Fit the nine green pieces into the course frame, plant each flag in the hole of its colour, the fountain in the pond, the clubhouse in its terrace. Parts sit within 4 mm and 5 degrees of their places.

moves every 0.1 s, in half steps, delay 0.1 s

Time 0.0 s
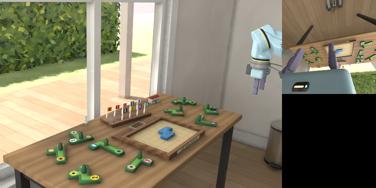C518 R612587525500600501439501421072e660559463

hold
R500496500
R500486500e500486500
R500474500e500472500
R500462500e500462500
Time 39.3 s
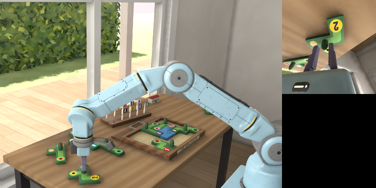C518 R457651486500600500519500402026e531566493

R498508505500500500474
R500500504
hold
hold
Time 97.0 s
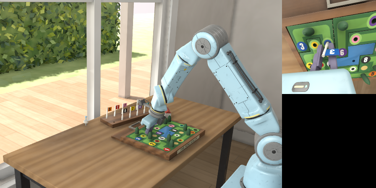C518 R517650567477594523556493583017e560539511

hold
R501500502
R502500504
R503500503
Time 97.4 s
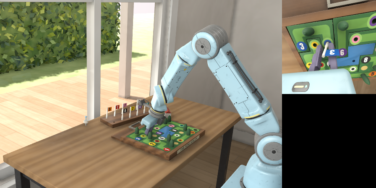C518 R517650567477595523555493583017e560539512

R505498502
R513486494
R520468487
R529440481
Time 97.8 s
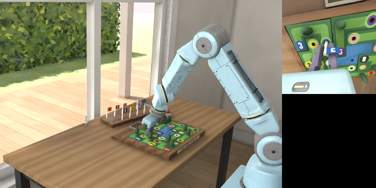C518 R519648567477595523555493583017e561538511

R529424486499504503500
R499436522501508508500
R460464563502510510500
R436492584502512510500e462532543
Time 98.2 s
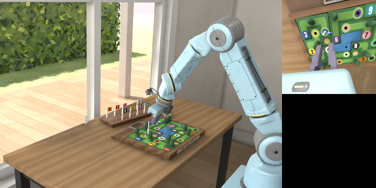C518 R524636564475594524557494582017e569531504

R432506586504510509500e452544551
R429514587504510509500e448552551
R427516584504510509500
R427516584504508509500
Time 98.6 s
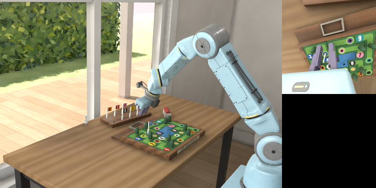C518 R508635585471591528565497576017e559540514

R432520579504508509500
R446524562503506507500
R464526542
R481516521
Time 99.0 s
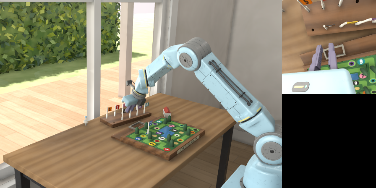C518 R495639601467589532569499572017e549554524

R493506505501500502500
hold
hold
hold
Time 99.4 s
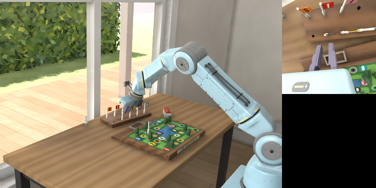C518 R492641603467588533569500572017e547557526

hold
R490522511500502500500
R479544522
R475552524
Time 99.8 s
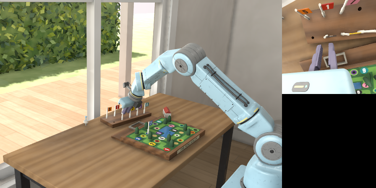C518 R491644605467588533570500572017e546558527

R480542519
R486524508
R493510499500500500491
R496498495
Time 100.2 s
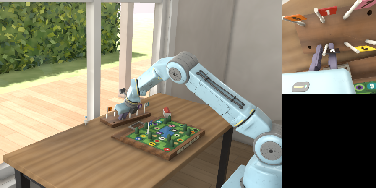C518 R487651608467589533570500571017e542567531

hold
hold
hold
hold
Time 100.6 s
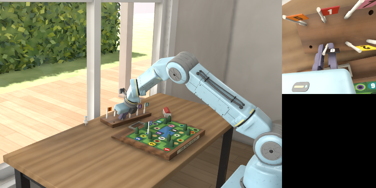C518 R486651608467588533570500571007e542567530

R500498500500500500497
R500482500
R502462499
R509440496502500499500
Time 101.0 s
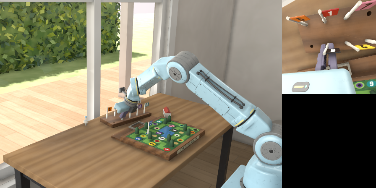C518 R487649608467588533570500571006e542566530

R523428492503502497500
R558442484506502493500
R589468475509500490500
R607486469510500489500e550432465
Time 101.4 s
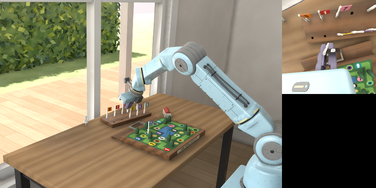C518 R493637606469588535570496571006e546557524

R609498466510500489500e555436472
R612502467509498492500e559440479
R610504468506496493500e565446489
R608504469504496494500e576450500
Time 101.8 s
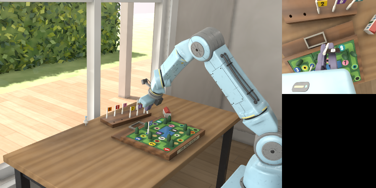C518 R519635598475587542569485571006e559542518

R608504469501494497500e586452509
R602502469498492501500e589458514
R595502472498492501500e590464516
R585502474496492502500e585472516
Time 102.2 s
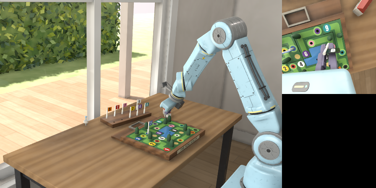C518 R542635591474587542565483574006e577532519

R575502477494492502500e578480514
R567504480494492502500e571484513
R566506481493490503500e566488513
R562510482493490503500e560492513
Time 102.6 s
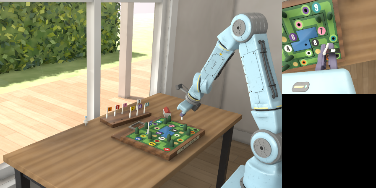C518 R558636586470588537560487579006e595527522

R558514482494492502500e549496512
R556518483495492504500e537500510
R538528488495494504500
R522540495
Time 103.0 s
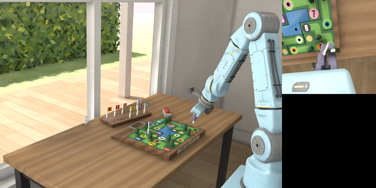C518 R571639582466588532556492583006e606526525

R510532498
R506514498
R502502499500498500500
hold
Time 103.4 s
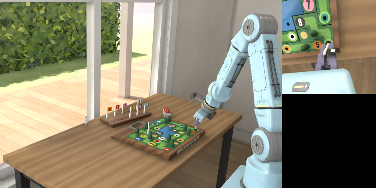C518 R573644581465589530555493583006e607528530

R498500501
hold
R499502498
R501506497499500498500
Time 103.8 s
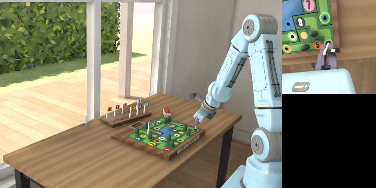C518 R572644581465589530555493583006e607528530

R501508497
R500508500
R500508500
R500510500
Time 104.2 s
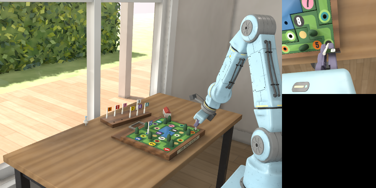C518 R573646581466589530555493584006e606528531

R500508500
hold
hold
hold
hold
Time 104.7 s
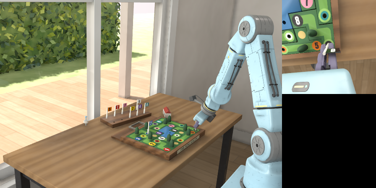C518 R573647581466589530555493584006e604529532

hold
R499500498
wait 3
R500504500500502500500
R500510500
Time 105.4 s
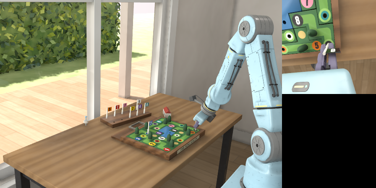C518 R572647581466589530555493583006e604529532

R499512498
R499510498500500500511
R500506500
R500502500
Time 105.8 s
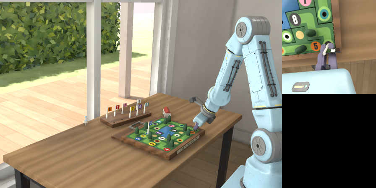C518 R572649581466589530555493583007e602530533

R500500500
hold
R501500502
R502500504
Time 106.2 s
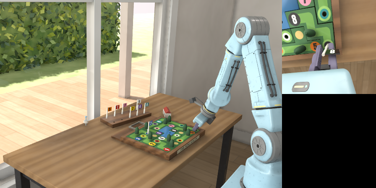C518 R572650581466589530555493583017e602530533

R503500503
R505498502
R515486494
R523474483
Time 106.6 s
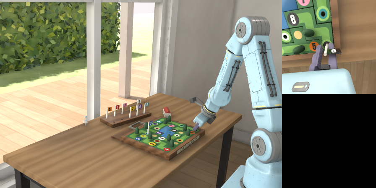C518 R573650581466589530555493583017e602530533

R527462476498500501500
R523456477497500503500
R524452479
R497458488495500504500
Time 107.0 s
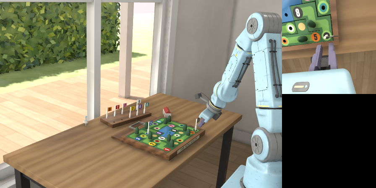C518 R578642577465589529555494583017e610525525

R454464509491500510500
R420474526488502514500
R405488537490504513500
R397498544494504511500
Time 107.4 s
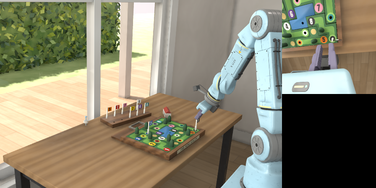C518 R570634578459588525556503583017e609524520

R398502546498504510500
R398502546499506509500
R396502547501508506500
R398504546504510505500
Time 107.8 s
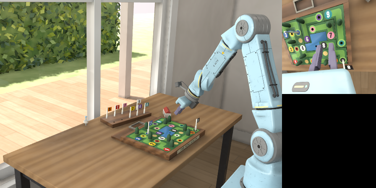C518 R548634588454585524559509581017e598529529

R398502546508512503500
R399502548509514501500
R396502547510516498500
R399506548510516498500
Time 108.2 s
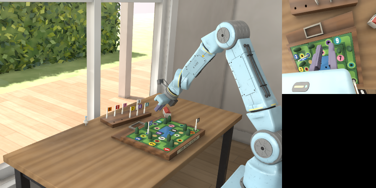C518 R526634598454583531565507576017e581536532

R403512548512516497500
R417520544510514498500
R439526535508508499500
R467526525504504498500
